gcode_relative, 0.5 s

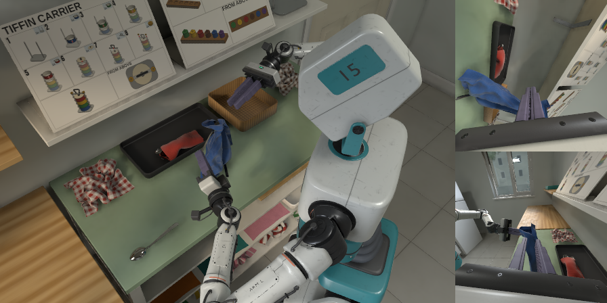R 462 -157 1075, 29 91 -30, 91 -36 -22, 22. L 494 33 990, 73 -69 1, 31 34 89, 2. Base. Camera 51 764 1942, 29 -61 -74, -90 -43 0

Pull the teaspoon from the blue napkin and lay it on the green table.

T1 G91 G1 X6.0 Y5.8 Z3.6 A-5.2 B-9.1 C1.1 S22.4
T2 G91 G1 X-4.5 Y6.5 Z-6.9 A0.0 B0.0 C0.0 S0.0
